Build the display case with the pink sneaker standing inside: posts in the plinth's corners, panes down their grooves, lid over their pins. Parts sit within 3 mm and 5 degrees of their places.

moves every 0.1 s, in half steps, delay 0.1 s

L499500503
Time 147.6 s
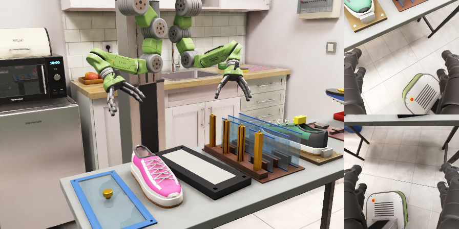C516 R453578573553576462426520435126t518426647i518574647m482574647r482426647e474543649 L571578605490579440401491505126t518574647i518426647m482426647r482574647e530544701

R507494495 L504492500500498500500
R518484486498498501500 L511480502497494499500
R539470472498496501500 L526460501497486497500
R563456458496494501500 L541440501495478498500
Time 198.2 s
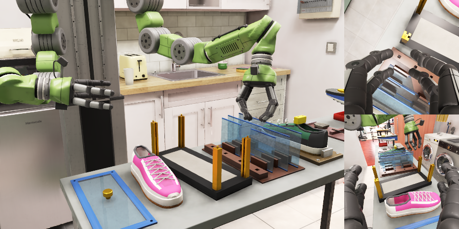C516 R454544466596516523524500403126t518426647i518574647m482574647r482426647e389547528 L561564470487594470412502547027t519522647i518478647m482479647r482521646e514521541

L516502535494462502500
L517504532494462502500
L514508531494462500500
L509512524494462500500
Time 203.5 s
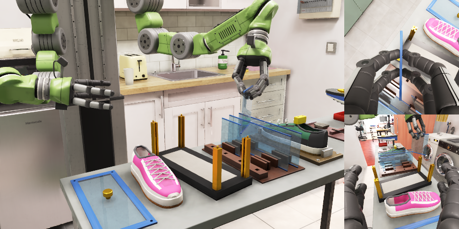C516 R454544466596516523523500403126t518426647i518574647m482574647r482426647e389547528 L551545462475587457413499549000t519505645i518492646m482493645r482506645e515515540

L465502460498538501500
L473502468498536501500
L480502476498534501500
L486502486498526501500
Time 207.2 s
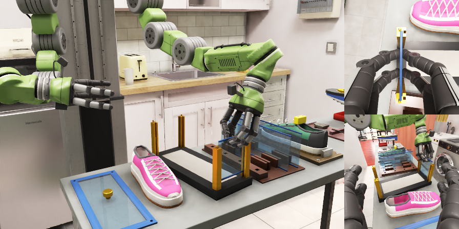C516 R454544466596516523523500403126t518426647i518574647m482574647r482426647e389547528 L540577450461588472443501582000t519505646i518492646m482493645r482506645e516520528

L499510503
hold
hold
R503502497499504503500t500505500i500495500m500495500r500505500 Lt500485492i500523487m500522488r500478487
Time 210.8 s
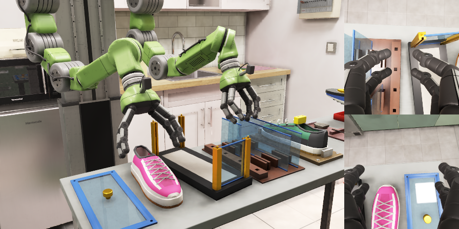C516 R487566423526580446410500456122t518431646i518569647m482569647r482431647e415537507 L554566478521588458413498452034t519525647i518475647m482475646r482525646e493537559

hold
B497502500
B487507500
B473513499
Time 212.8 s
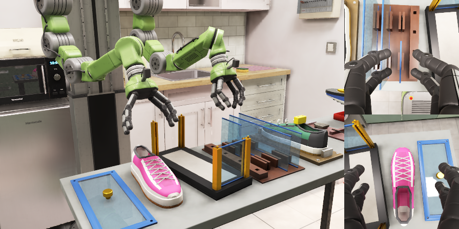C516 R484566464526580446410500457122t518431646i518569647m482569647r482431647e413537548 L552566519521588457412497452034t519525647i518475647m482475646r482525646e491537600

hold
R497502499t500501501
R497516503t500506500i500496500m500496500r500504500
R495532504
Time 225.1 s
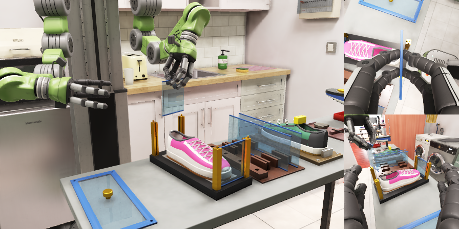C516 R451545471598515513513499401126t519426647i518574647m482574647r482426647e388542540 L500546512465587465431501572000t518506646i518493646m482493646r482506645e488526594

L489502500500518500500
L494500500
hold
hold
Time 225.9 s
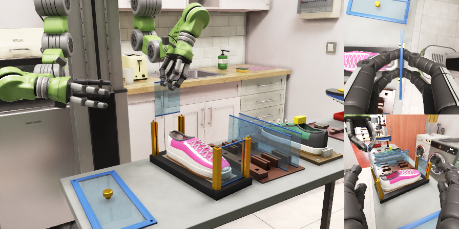C516 R451545471598515513514500401126t519426647i518574647m482574647r482426647e388541540 L497546512460587470441501581000t518506646i518493646m482493646r482506645e489524592

R502500506 L502498506
hold
hold
hold
L498498501498500501500
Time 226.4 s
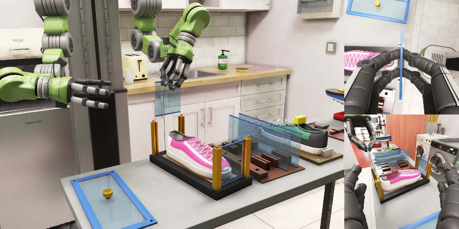C516 R452545472598515513514500401126t519426647i518574647m482574647r482426647e388542540 L497546512460587470441500581000t518506646i518493646m482493646r482506645e489524593

L498500501
R501498502 L498500501499502503500
hold
L499500503
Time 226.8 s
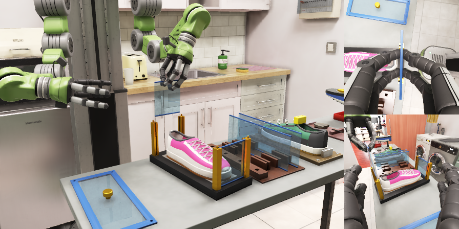C516 R452545472598515513514500401126t519426647i518574647m482574647r482426647e388542540 L497546512458586470442500581000t518506646i518493646m482493646r482506645e489524593

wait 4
L499498503
Lt499471481i501541468m501539471r501463473
hold
L499498503
hold
hold
L498504501
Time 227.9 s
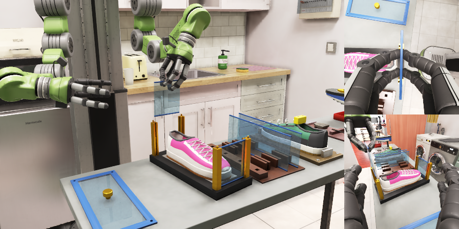C516 R452545472598515513514500401126t519426647i518574647m482574647r482426647e388542540 L496546512458586470442500581000t518506646i518493646m482493646r482506645e489524592

L496508500
L496510500
L496510500
L499510503
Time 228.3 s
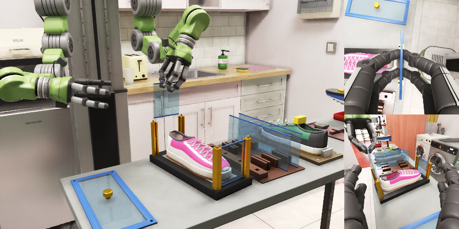C516 R452545472598515513514500401126t519426647i518574647m482574647r482426647e388542540 L496548511458586470442500582000t518506646i518493646m482493646r482506645e488525592

L504508505
L505508507
L505508507
L502510506
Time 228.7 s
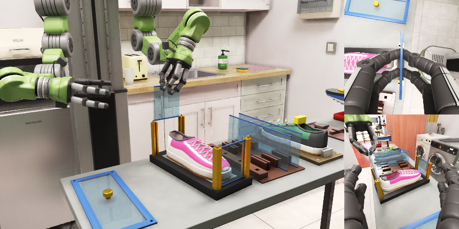C516 R452545472598515513514500401126t519426647i518574647m482574647r482426647e388542540 L496550511458586470442500582000t518506646i518493646m482493646r482506645e488526593

L501510504
Le502514499
hold
hold
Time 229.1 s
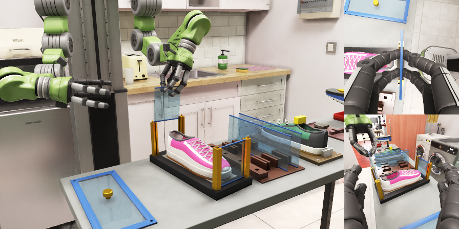C516 R452545472598515513514499401126t519426647i518574647m482574647r482426647e388542540 L497552512458585469442501582000t518506646i518493645m482493646r482506645e488528593

L499500503
L499494503
L498486501
L498478501
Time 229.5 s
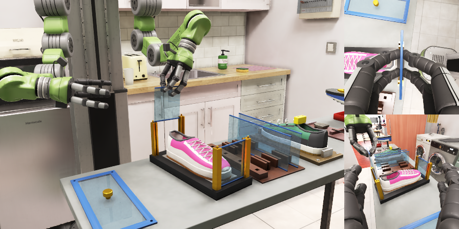C516 R452545472598515513514500401126t519426647i518574647m482574647r482426647e388542540 L497551512458585470442500581000t518506646i518493645m482493646r482506645e488528593

L499478503
L499484503t500471480i501541467m501539471r501463474
L499490503
hold
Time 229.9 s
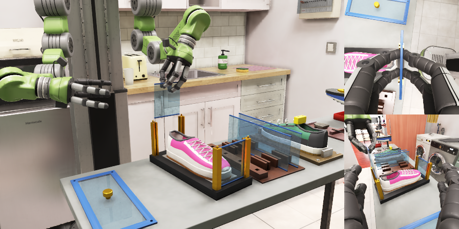C516 R452545472598515513514500401126t519426647i518574647m482574647r482426647e388542540 L496548512458586470442500581000t518506646i518493645m482493646r482506645e489525593

hold
hold
L502500506
L505502507
L504506505
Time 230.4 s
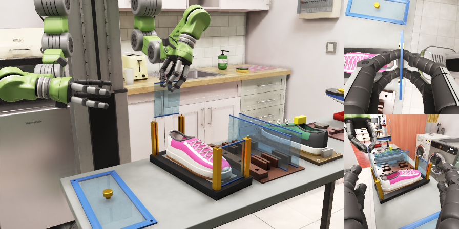C516 R452545472598515513514500401126t519426647i518574647m482574647r482426647e388542540 L496547512458586470442500582000t518506646i518493645m482493646r482506646e489525593

L501508504
L501508504
L501510502
L499510503
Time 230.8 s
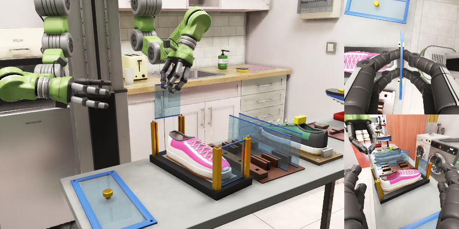C516 R452545472598515513514500401126t519426647i518574647m482574647r482426647e388542540 L497549512458586470442500582000t518506646i518493645m482493646r482506646e489526593

L499510503
L499510503
L501512502
hold
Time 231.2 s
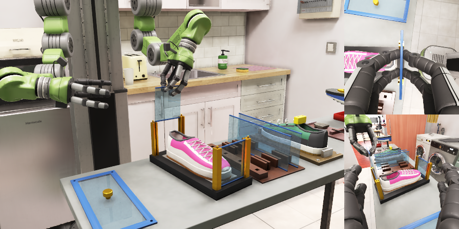C516 R452545472598515513514500401126t519426647i518574647m482574647r482426647e388542540 L497551512458586470442500581000t518506646i518493645m482493646r482506646e488527593

hold
hold
hold
L497504503499498498500
L496512500500498496500
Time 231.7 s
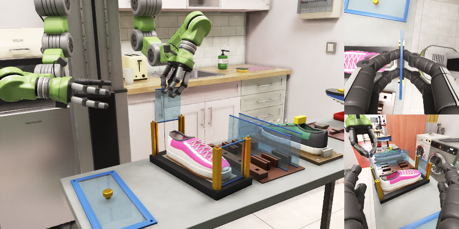C516 R452545472598515513514500401126t519426647i518574647m482574647r482426647e388542540 L497553512458586470442500582000t518506646i518493645m482493646r482506646e488528593

L493524498502500495500
L493536498502500495500
L496552501
L501564502
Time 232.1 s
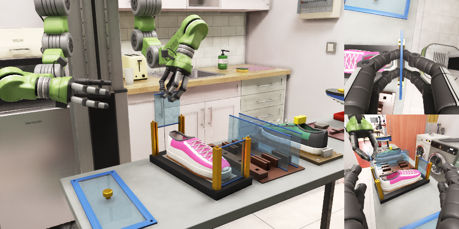C516 R452545472598515513514500401126t519426647i518574647m482574647r482426647e388542540 L496558511461587471441501581000t518506646i518493645m482493646r482506646e487530594

L501572502
L501572502
L499562503500500500500
L499550503
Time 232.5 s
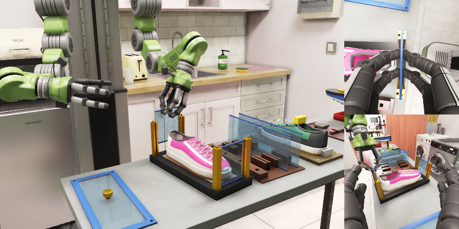C516 R452545472598515513514500401126t519426647i518574647m482574647r482426647e388542540 L496572511461588471441501581000t518506646i518493645m482493646r482506646e486537596

L499532503
L501518502
L501506502
hold
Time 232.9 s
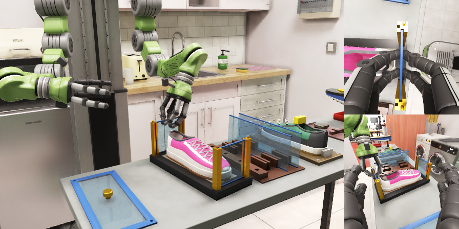C516 R452545472598515513514500401126t519426647i518574647m482574647r482426647e388542540 L496580511461588471442501581000t518506646i518493645m482493646r482506646e486539597

L499500503
Li500542466r500464475
Lt500477486i500534476m500531480r500471482
Lt500492496i500513494m500512495r500489495
L499498503t500501500i500500501m500500501r500500501
Lt500501500i500499500m500499500r500501500
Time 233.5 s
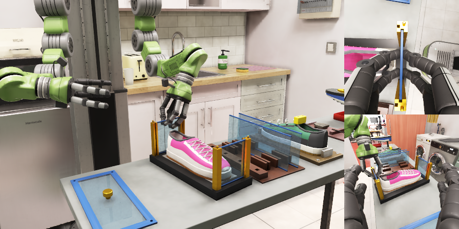C516 R452545472598515513514500401126t519426647i518574647m482574647r482426647e388542540 L496580511462588471441501581000t518507646i518492646m482493646r482507646e485539597

Lt500501499i500499499m500499499r500501499
L498490501t500501499i500498499m500498499r500501499
L500474500t500505500i500495500m500495500r500506500
L504452500500496500500t500512500i500488500m500488500r500513500
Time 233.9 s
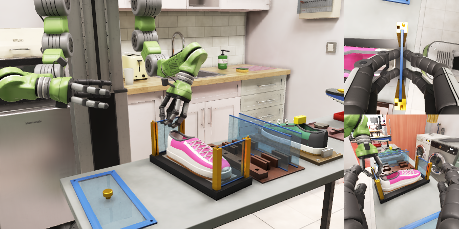C516 R452545472598515513514500401126t519426647i518574647m482574647r482426647e388542540 L496579511462588471441501581004t518509646i518490646m482490646r482509646e485539597

L510440503500490500500t500511501i500490501
L525440503500480500500r500507501
L542448503500472500500m500497501
L560466500500466500500
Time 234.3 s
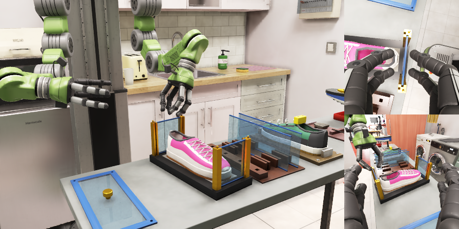C516 R452545472598515513514500401126t519426647i518574647m482574647r482426647e388542540 L500567511465588467433501575025t518521646i518480647m482479646r482521646e486535596

L572480498500464500500i500499500
L580488497499462498500
L581490499499462498500
L582490501499462498500
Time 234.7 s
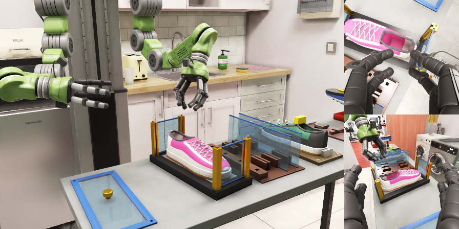C516 R452545472598515513514500401126t519426647i518574647m482574647r482426647e388542540 L515564510475588459416501554026t518521647i518479647m482478647r482521647e490533596

L582492501499462498500
L581494499499460498500
L580498497499460498500
L580500497499462498500
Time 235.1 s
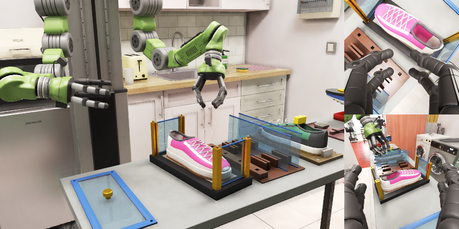C516 R452545472598515513514500401126t519426647i518574647m482574647r482426647e388542540 L533562509487588454404501529027t518521647i518479647m482478647r482521647e494532595

L580506497499462498500
L581506499499462498500
L579508499501460497500
L577508498501460497500
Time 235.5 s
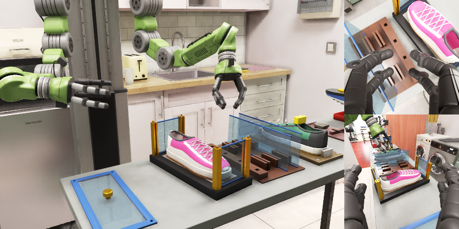C516 R452545472598515513514500401126t519426647i518574647m482574647r482426647e388542540 L551563508500588452400501502027t518521647i518479647m482478647r482521647e499531592

L569512497499462498500
L557520497499462498500
L544528498499462498500
L530534499499462498500
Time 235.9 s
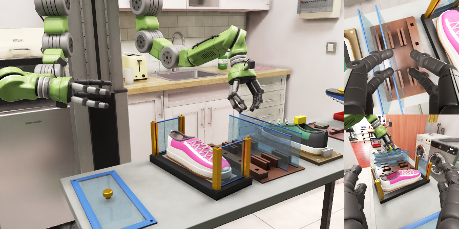C516 R452545472598515513514500401126t519426647i518574647m482574647r482426647e388542540 L565567507514588455403502474027t518521647i518479647m482478647r482521647e504530589

L519536499501466497500
L511530500501474497500
L506520500499484498500
L503508501500492500500
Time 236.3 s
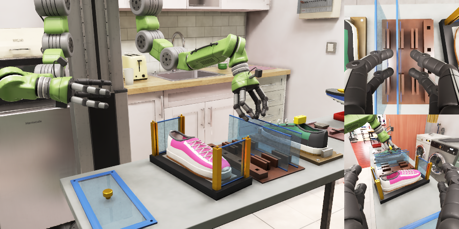C516 R452545472598515513514500401126t519426647i518574647m482574647r482426647e388542540 L570574506524588459411503454027t518521647i518479647m482478647r482521647e503531588

Le503520497
Le501520497
hold
hold
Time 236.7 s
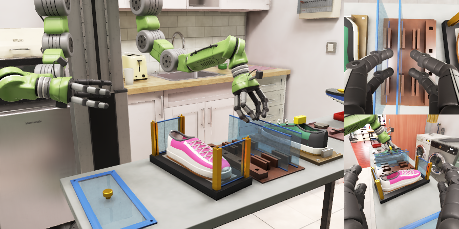C516 R452545472598515513514500401126t519426647i518574647m482574647r482426647e388542540 L570575506525588460412503452027t518521647i518479647m482478647r482521647e503533588

L501506504497500503500t500497500i500503500m500504500r500496500
L504516505496500506500t500495500i500505500m500506500r500494500
L507526506496500506500t500495500i500505500m500506500r500494500
L507532506496500506500t500495500i500505500m500506500r500494500
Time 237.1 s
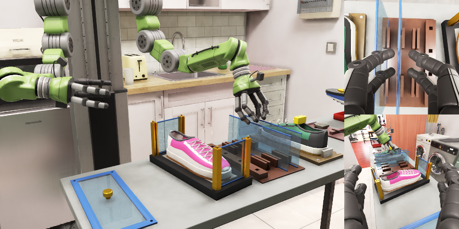C516 R452545472598515513514500401126t519426647i518574647m482574647r482426647e388542540 L571577506522588458412499452020t518517647i518482647m482482647r482517647e504534588

L504534505t500495500i500505500m500506500r500494500
L501530502499500503500t500495500i500505500m500506500r500494500
L498520501t500495500i500505500m500506500r500494500
L499512503t500495500i500505500m500506500r500494500
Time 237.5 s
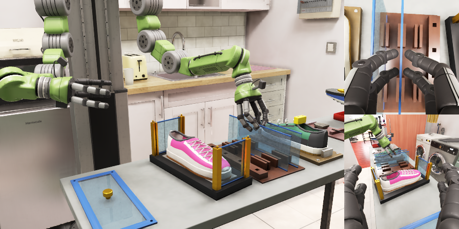C516 R452545472598515513514500401126t519426647i518574647m482574647r482426647e388542540 L572584507520588457412496452008t518511647i518487647m482489647r482510647e505535588

L497506503t500495500i500506500m500506500r500494500
Lt500495500i500506500m500501499r500499499
Lt500495497i500508496m500510495r500490495
Lt500483490i500525485m500528484r500473484
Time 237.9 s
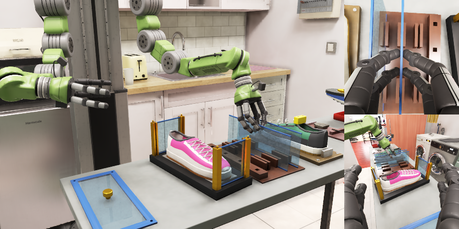C516 R452545472598515513514499401126t519426647i518574647m482574647r482426647e388542540 L571585507520588457412496452000t518507647i518491648m482491648r482508648e505536589

Lt501473482i500538472m500540471r500460471
Lt501470480i500540469m500543467r500457467
hold
L499490503t500472481
L498480501r500459468
